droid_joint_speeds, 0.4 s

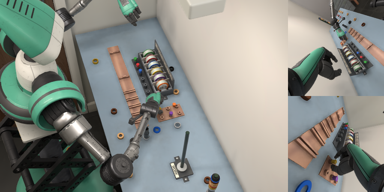R joints 39 59 -56 110 60 -33 -48, 501 -155 28, 53 -6 -85, 15 99 2, 12, tips 15 28 124, 15 66 125, 6 43 73, -10 41 65, -22 40 58. L joints 56 33 -15 96 80 -100 -70, 540 183 285, 40 -7 -91, 17 98 0, 16, tips 15 -25 124, 15 -68 126, 6 -44 74, -10 -40 66, -21 -39 60. Torso joints 243. Base. Camera -47 -1054 1540, 27 53 -80, 89 -46 0

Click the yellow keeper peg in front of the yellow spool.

[0.04, 0.01, 0.00, 0.01, 0.08, -0.13, 0.03, 0.88, 0.000, 0.000, 0.000, 0.000, 0.000, 0.000, 0.000, 0.000, 0.000, 0.000, -0.003, 0.002, 0.002, 0.000, 0.003, 0.00, 0.00, 0.00, 0.00, 0.00, 0.00, 0.00, 0.84, 0.000, 0.000, 0.000, 0.000, 0.000, 0.000, 0.000, 0.000, 0.000, 0.000, 0.000, 0.000, 0.000, 0.000, 0.000, 0.000, 0.000, 0.000, 0.000]
